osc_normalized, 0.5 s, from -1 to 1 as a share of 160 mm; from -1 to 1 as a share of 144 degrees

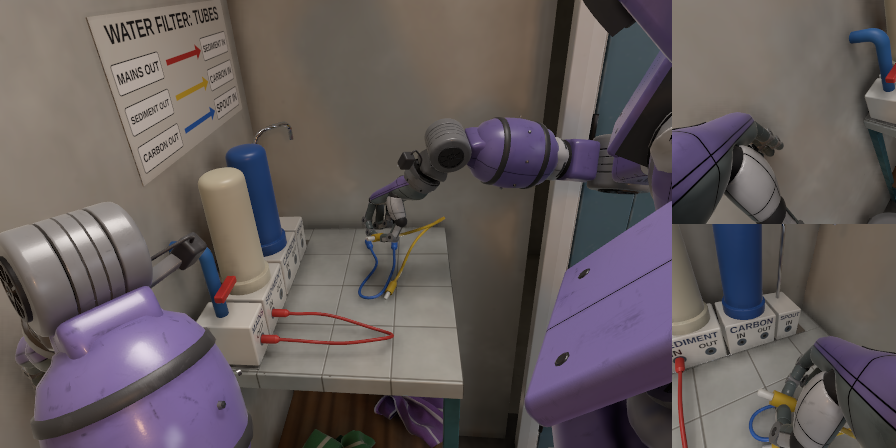R 503 -265 116, 5 42 -91, 91 -39 -13, 3, tips 18 34 106, 19 58 108, 7 45 63, -10 43 56. L 526 248 221, 0 0 -100, -100 0 0, 96, tips 15 12 123, 21 -106 124, 4 -106 125, -13 -107 122. Base. Camera 145 364 555, 51 -71 -48, -84 -54 -10

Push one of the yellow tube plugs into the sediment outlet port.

[0.453, 0.070, -0.113, 0.012, 0.016, -0.136, 1.00, 0.000, 0.000, 0.000, 0.000, 0.000, 0.000, 0.000, 0.000, 0.000, 0.000, 0.000, 0.000, 0.000, 0.000, 0.000, 0.000, 0.000, 0.000, -1.00, 0.000, 0.000, 0.000, 0.000, 0.000, 0.000, 0.000, 0.000, 0.000, 0.000, 0.000, 0.000, 0.000, 0.000, 0.000]
